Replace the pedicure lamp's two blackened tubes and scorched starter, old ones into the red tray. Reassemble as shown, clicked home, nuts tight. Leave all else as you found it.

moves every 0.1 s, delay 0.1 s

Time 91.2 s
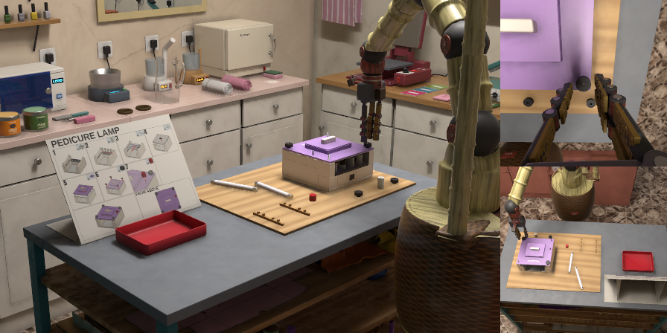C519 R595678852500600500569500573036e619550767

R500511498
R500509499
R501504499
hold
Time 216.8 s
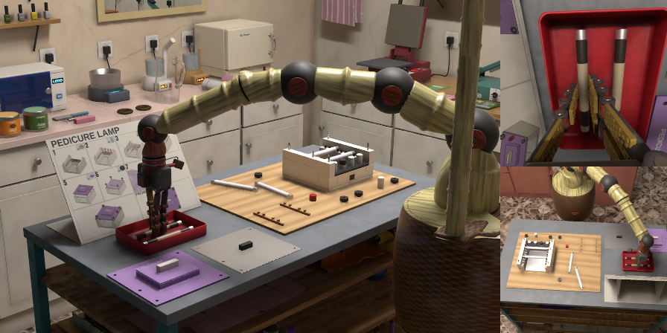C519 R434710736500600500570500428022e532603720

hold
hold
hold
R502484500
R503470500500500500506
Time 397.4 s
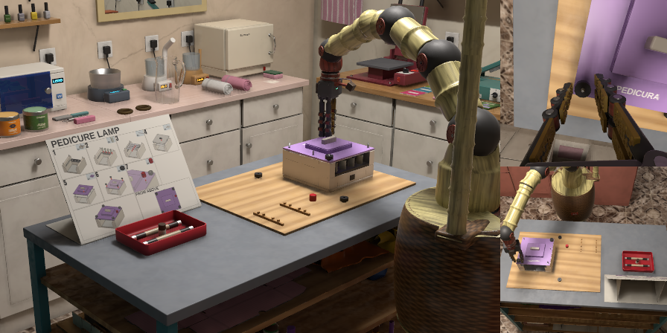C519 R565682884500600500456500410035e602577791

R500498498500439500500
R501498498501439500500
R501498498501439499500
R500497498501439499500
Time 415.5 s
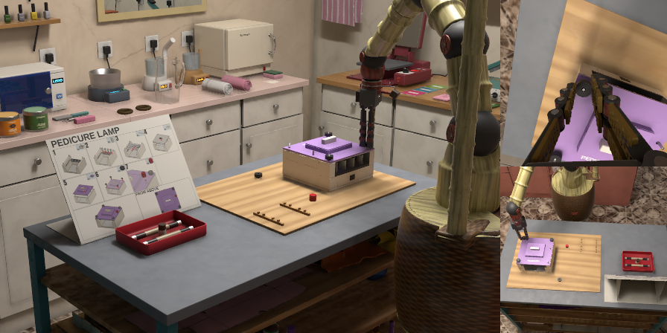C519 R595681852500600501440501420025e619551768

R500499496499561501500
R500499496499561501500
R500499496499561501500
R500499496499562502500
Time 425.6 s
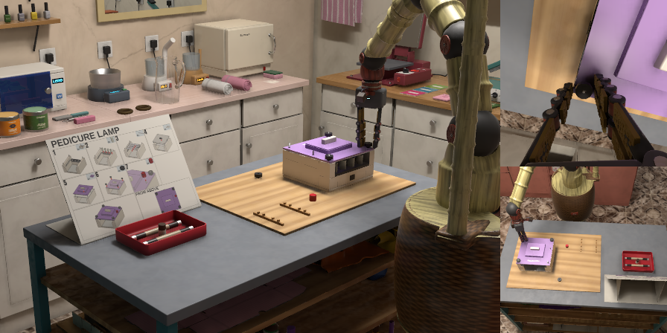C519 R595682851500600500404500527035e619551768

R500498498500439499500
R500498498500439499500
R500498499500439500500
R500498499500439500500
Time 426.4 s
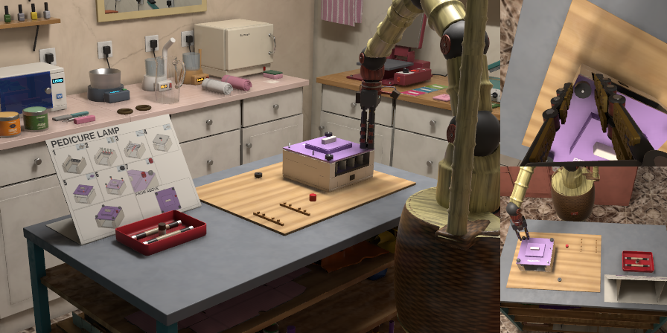C519 R595682851500600500487500401035e619551768

R500499499500439499500
R500498499500439499500
R500498498501439500500
R500497498501441500500
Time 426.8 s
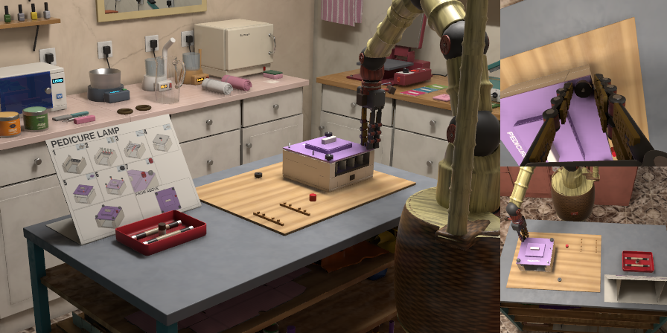C519 R595682851500600500567500426035e619551768

R500498498500451500500
R500498498500464499483
R500499499500481500500
R500498499500493500500
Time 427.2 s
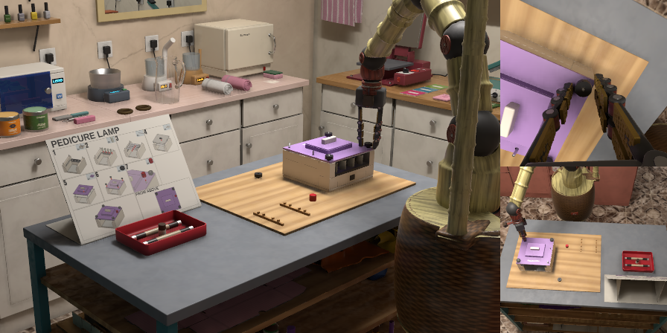C519 R595682851500600500595500469035e618551768

hold
hold
hold
hold
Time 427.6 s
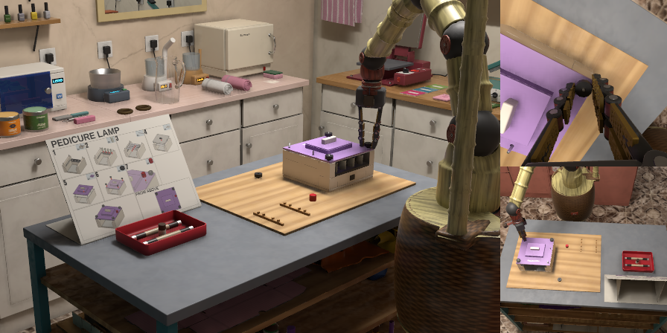C519 R594682851500600500596500471026e618552769

hold
hold
hold
R501498498501502500504
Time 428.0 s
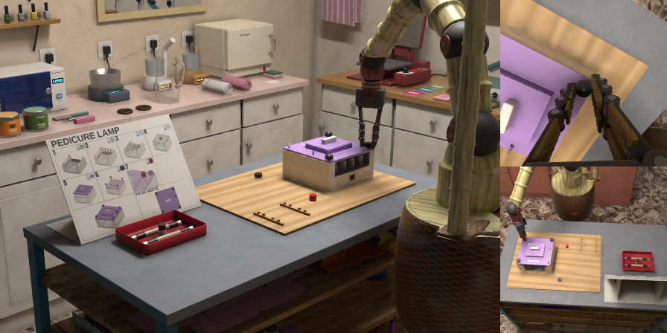C519 R594682851500600500596500471025e618552769

R501498498501512500500
R501498498500525500500
R501498498500541500500
R501498498500553501500
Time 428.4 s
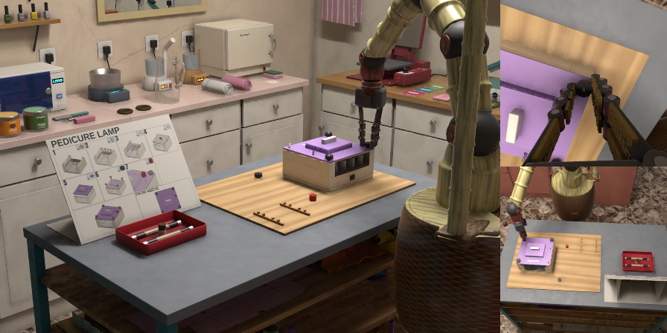C519 R594682851500600500586500450025e619551768

R501498498500560501500
R501498498500562501500
R501498498500562501500
R501498497500561501500
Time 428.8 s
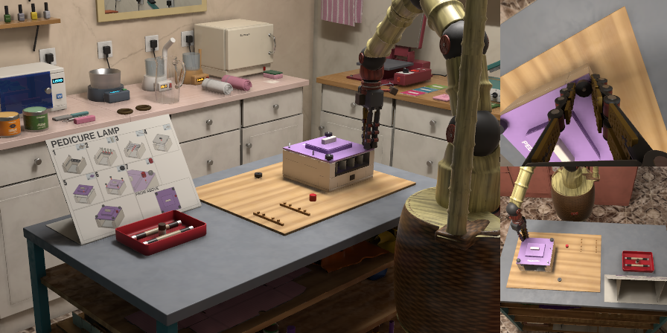C519 R594682852500600500522500402025e618551768

R501498497500561500500
R501498497500562500500
R501498497500562501500
R501498496500562501500
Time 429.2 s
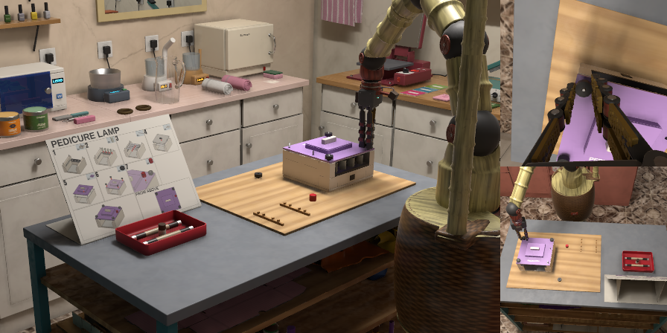C519 R594682852500600500440500420025e618551768

R501498496499562501500
R500498496499562501500
R500498496499561501500
R500498496499561501500
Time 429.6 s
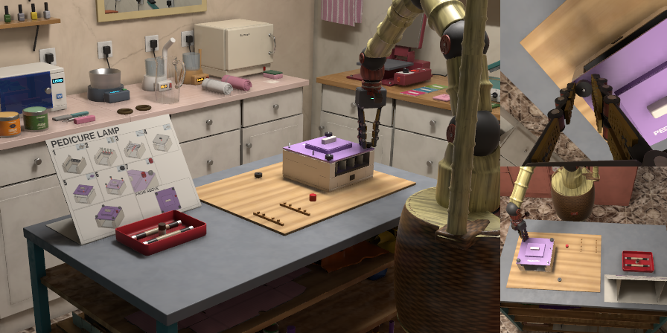C519 R595682852500600501400500493025e619551768

R500498496499562501500
R499498496499562501500
R499498496500562501500
R499498497500561501500
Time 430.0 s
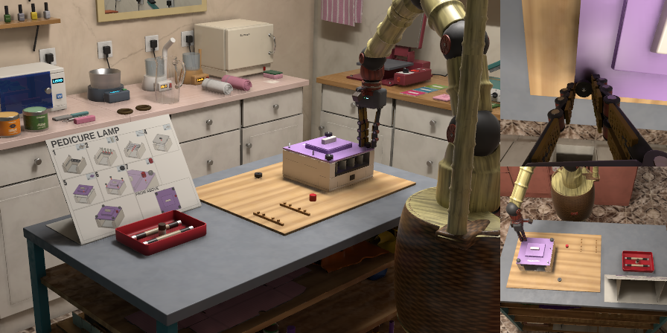C519 R595682852501600500429500571025e618551768

R499498497500561502500
R499498497500562502500
R499498497500562501500
R499498498500560501500
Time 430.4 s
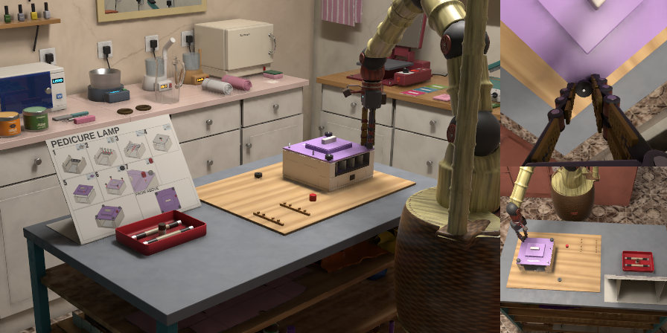C519 R595682851500600500518500598025e618551768

R499498498500550501500
R499498498500537501510
R499498498500520501500
hold
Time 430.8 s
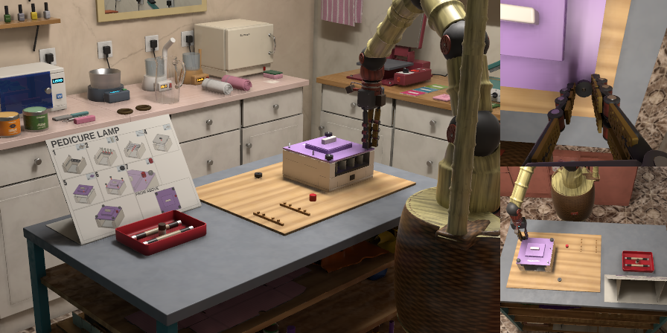C519 R595682851501600500566500575025e618552768

hold
hold
hold
hold
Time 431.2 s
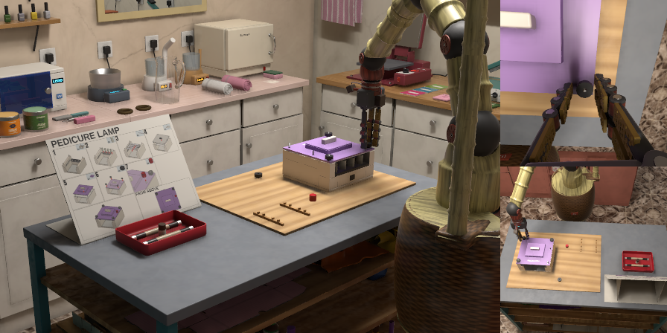C519 R594682851500600500567500575035e618551768

hold
hold
R500498499500489500500
R500498499500475500500
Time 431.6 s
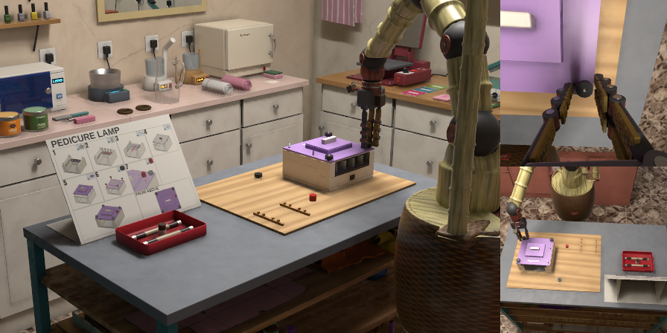C519 R595682851500600500563500578035e619552768

R500498499500458500500
R501498498501446499500
R501498498501440499500
R500498498500439499500
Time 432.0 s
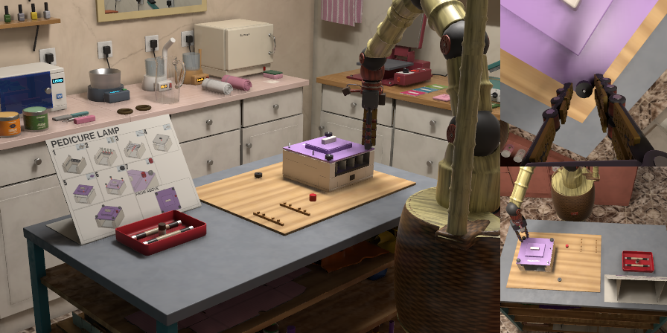C519 R595682851500600500510500600035e619552768

R500498498500439500500
R500498499500439500500
R501498499500439500500
R500498499500439499500
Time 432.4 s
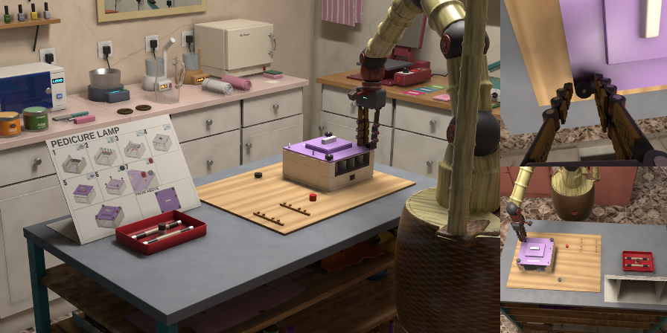C519 R595682851500600500431500572035e619551768

R500498498500439499500
R500498498501439499500
R500498498501439500500
R500498499500439500500
